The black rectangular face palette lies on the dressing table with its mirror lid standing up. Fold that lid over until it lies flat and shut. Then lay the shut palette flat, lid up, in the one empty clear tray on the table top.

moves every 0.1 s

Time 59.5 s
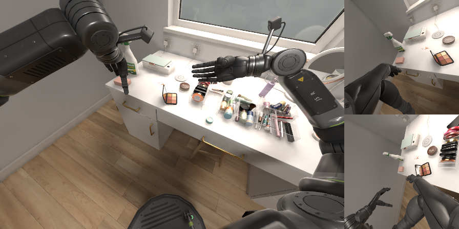C550 R522540339403487481477562575096t515464606i521630607m504631608r487631604l470623586e621567277 L458561340500600500529500404096t515512623i521394624m504394625r487393622l472396602e402537275

R473479524451507540500e486510518
R475484528448505539500e484509520
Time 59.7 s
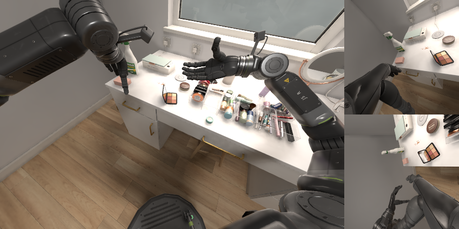C550 R517535344410456495460575553096t515464606i521630607m504631608r487631604l470623586e619569280 L458561340500600500529500404096t515512623i521394624m504394625r487393622l472396602e402537275

R477489530447503537500e484506520
R478497531447502535500e483504521
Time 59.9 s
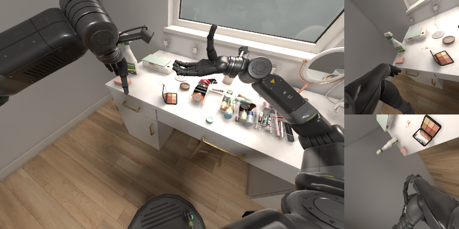C550 R513531351425436517440576526096t515464606i521630607m504631608r487631604l470623586e615570285 L458561340500600500529500404096t515512623i521394624m504394625r487393622l472396602e402537275

R479503533447501533500e482501521
R479508534447500531500
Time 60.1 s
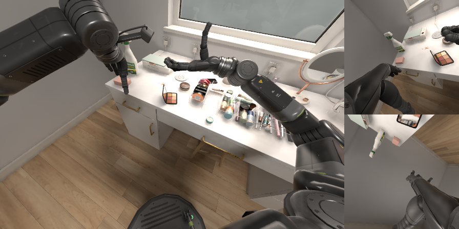C550 R509532359442431542423564500096t515464606i521630607m504631608r487631604l470623586e612571289 L458561340500600500529500404096t515512623i521394624m504394625r487393622l472396602e402537274

R479512533449500529500
R479517531451501528500
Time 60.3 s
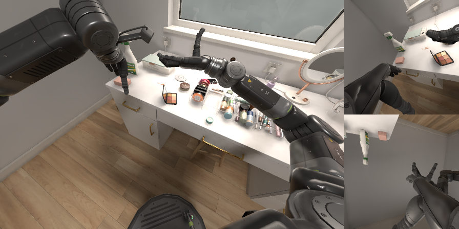C550 R506535368455439566412543480096t515464606i521630607m504631608r487631604l470623586e608570293 L458561340500600500529500404096t515512623i521394624m504394625r487393622l472396602e402537275

R480520528454502525500
R481522525458503523500
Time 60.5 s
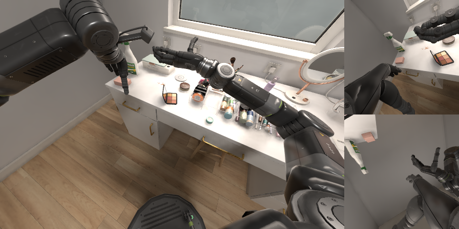C550 R502540375466457584406518471096t515464606i521630607m504631608r487631604l470623586e604569297 L458561340500600500529500404096t515512623i521394624m504394625r487393622l472396602e402537274

R483522521462503520500e483490517
R484522517466503518500e485489515
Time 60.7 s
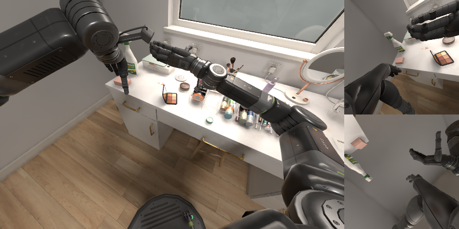C550 R499545380473476593404496471096t515464606i521630607m504631608r487631604l470623586e601568301 L458561340500600500529500404096t515512623i521394624m504394625r487393622l472396602e402537274

R487520514470504516500e486488513
R489519511474505513500e487490511
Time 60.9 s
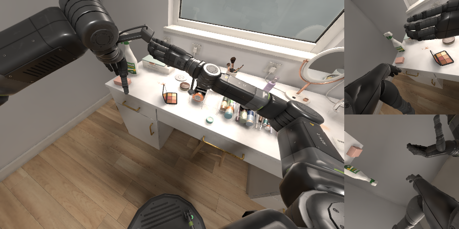C550 R497550383477494597405478477096t515464606i521630607m504631608r487631604l470623586e598565303 L458561340500600500529500404096t515512623i521394624m504394625r487393622l472396602e402537274

R491516508479504511500e489491509
R492513505483504509500
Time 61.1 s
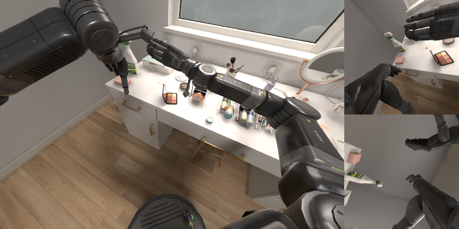C550 R495555385480508598407467484096t515464606i521630607m504631608r487631604l470623586e596564305 L458561340500600500529500404096t515512623i521394624m504394625r487393622l472396602e402537274

R495510504487503506500
R497506502492502504500
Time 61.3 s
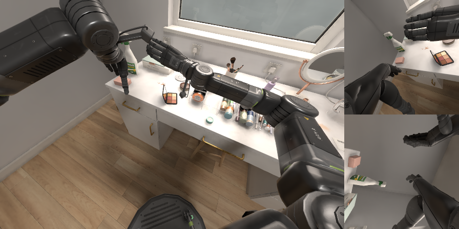C550 R494557386482517597408461490096t515464606i521630607m504631608r487631604l470623586e594563306 L458561340500600500529500404096t515512623i521394624m504394625r487393622l472396602e402537274

R498502500496501502500
hold
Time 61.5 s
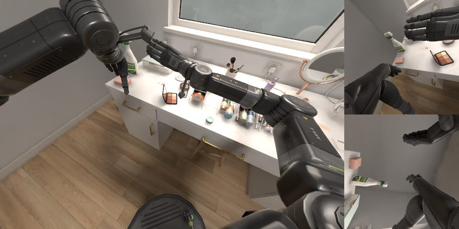C550 R494559387483520596409459492096t515464606i521630607m504631608r487631604l470623586e594563306 L458561340500600500529500404096t515512623i521394624m504394625r487393622l472396602e402537274

hold
R499499499500500500500
hold
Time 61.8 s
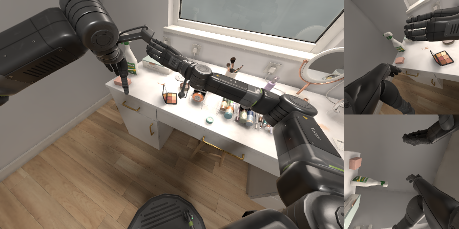C550 R494559387483520596409459492096t515464606i521630607m504631608r487631604l470623586e594563307 L458561340500600500529500404096t515512623i521394624m504394625r487393622l472396602e402537274

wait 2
R499498498
R499497497e500495501
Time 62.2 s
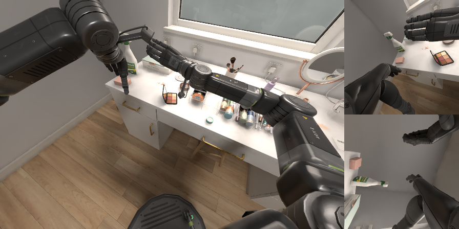C550 R494559387483520596409459492096t515464606i521630607m504631608r487631604l470623586e594563307 L458561340500600500529500404096t515512623i521394624m504394625r487393622l472396602e402537274

hold
R500497498
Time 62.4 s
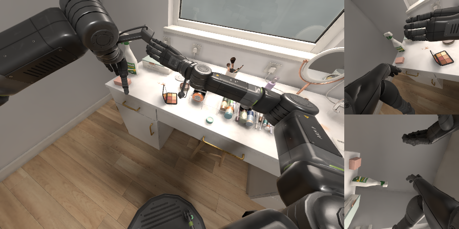C550 R494558387483520596409459492096t515464606i521630607m504631608r487631604l470623586e594561307 L458561340500600500529500404096t515512623i521394624m504394625r487393622l472396602e402537274

hold
hold
R499499498t500501500i500499501m500499501r500499501l501500500
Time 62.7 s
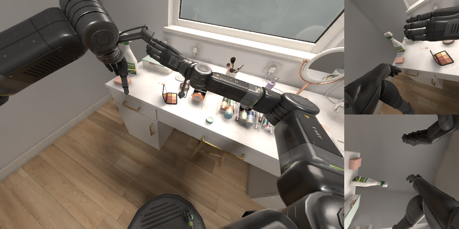C550 R494558387483520596409459492096t515463606i521630607m504631608r487631604l470623586e594561307 L458561340500600500529500404096t515512623i521394624m504394625r487393622l472396602e402537274

R497502494496501501500t500506506i500493506m500494506r500494506l502494507
R495505489491502501500t500512510i500488510m500488510r500488510l502490510
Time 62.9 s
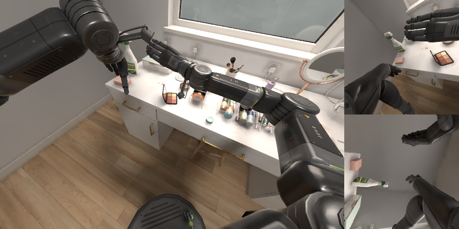C550 R493559386483522596409459493096t515465607i521628609m504629609r487630606l470622587e594561307 L458561340500600500529500404096t515512623i521394624m504394625r487393622l472396602e402537274

R492507484486503501500i500487510m500488510r500488510l501494506
R491507482483503501500t500509506i500493504m500494504r500494504l500495504
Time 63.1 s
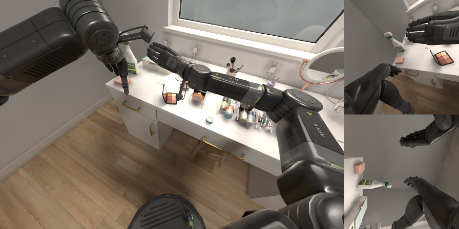C550 R492561383485530594410457499096t515473615i521620616m504621617r487621613l472614595e594558307 L458561340500600500529500404096t515512623i521394624m504394625r487393622l472396602e402537274

R490505482481503501500t500506503i500495503m500495503r500495503l500499501
R489502485481502501500t500502501i500496502m500498500
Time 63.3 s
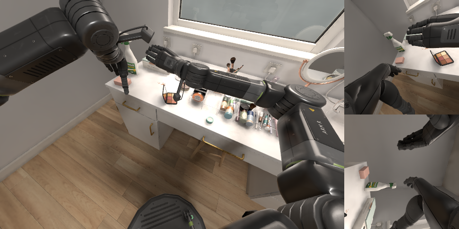C550 R490563379487545588410457509096t515478617i521616618m504618618r487618615l472611597e593554308 L458561340500600500529500404096t515512623i521394624m504394625r487393622l472396602e402537274

R489499490480501500500t500493496i500499501m500498502
R490497496480500499500t500498499m500498502
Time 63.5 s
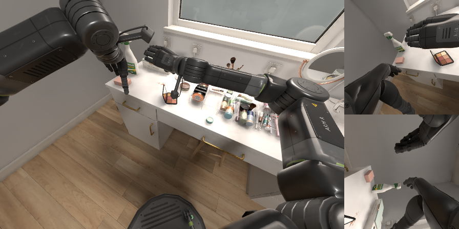C550 R488564377487557581410459515096t515474616i521614619m504617619r487616616l472613596e591550310 L458561340500600500529500404096t515512623i521394624m504394625r487393622l472396602e402537274

R492495502481498499500t500503501i500501500m500501500
R495497507481496500500t500513505i500494502m500497500
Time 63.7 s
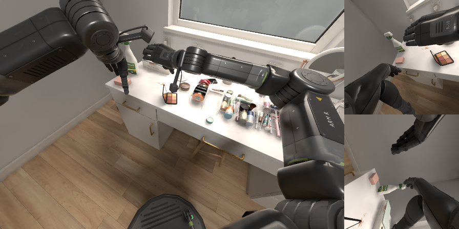C550 R486563378486567573410461519096t515477617i521615619m504616620r487616616l472613596e589544311 L458561340500600500529500404096t515512623i521394624m504394625r487393622l472396602e402537274

R500504512482493502500t500501500i500499500m500499500
R505512515482492504500t500499500i500501500
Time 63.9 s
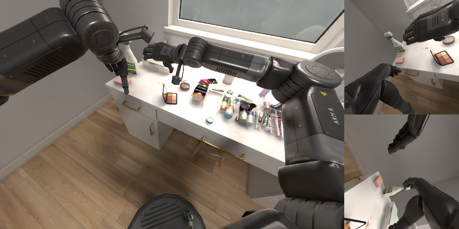C550 R487565380482575563409462519096t515481618i521612620m504615620r487616616l472613596e587539311 L458561340500600500529500404096t515512623i521394624m504394625r487393622l472396602e402537274

R511524515483491507500t500504502i500499501m500499501e500511501
R515533512485491508500t500499500i500501500m500501501e502531502
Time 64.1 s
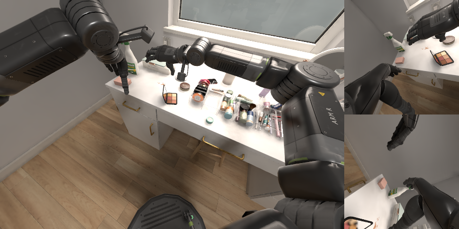C550 R489571383474581552410460518096t515482619i521613620m504615620r487616616l472613596e587540311 L458561340500600500529500404096t515512623i521394624m504394625r487393622l472396602e402537275

R519544509485491509500m500501500
R519546505486490509500
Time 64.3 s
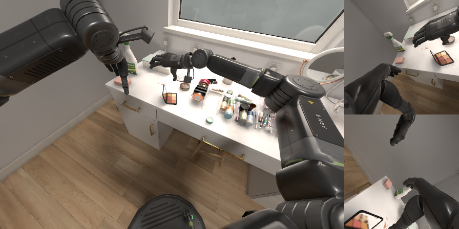C550 R492580385466584542412456517096t515480618i521614619m504616620r487616616l472613596e588549311 L458561340500600500529500404096t515512623i521394624m504394625r487393622l472396602e402537274

R520549503486489508500
R519548501487488507500
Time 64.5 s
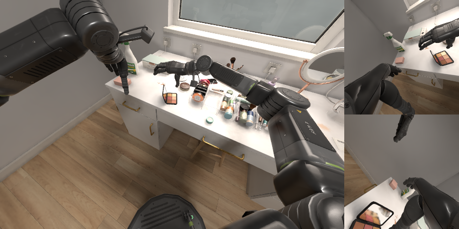C550 R496590385459586531413453514096t515479618i521614619m504616620r487616616l472613596e588559310 L458561340500600500529500404096t515512623i521394624m504394625r487393622l472396602e402537274

R518546500488486505500
R515539499489486503500
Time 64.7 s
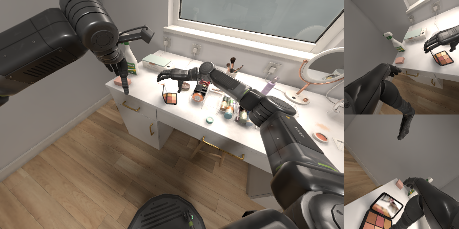C550 R500600385453586520413451510096t515479618i521614619m504616620r487616616l472613596e585567310 L458561340500600500529500404096t515512623i521394624m504394625r487393622l472396602e402537274

R511526500492488501500e475510508
R507515499495491500500e478502508
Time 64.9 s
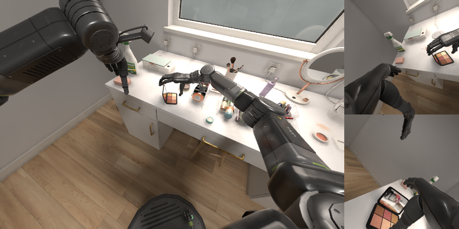C550 R502605384451587511413451505096t515479618i521614619m504616620r487616616l472613596e580570311 L458561340500600500529500404096t515512623i521394624m504394625r487393622l472396602e402537274

R503505499498494500500
L500498498
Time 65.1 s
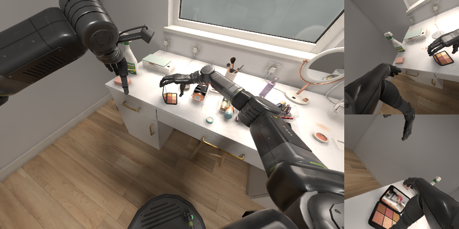C550 R502606384451587508413450503096t515479618i521614619m504616620r487616616l472613596e577570312 L458561340500600500529500404096t515512623i521394624m504394625r487393622l472396602e402537274

R500499498500500499500
R500499499
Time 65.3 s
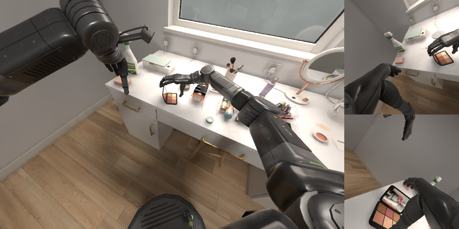C550 R502606384451587508413451503096t515479618i521614619m504616620r487616616l472613596e577570312 L458561340500600500529500404096t515512623i521394624m504394625r487393622l472396602e402537274

hold
R498503499
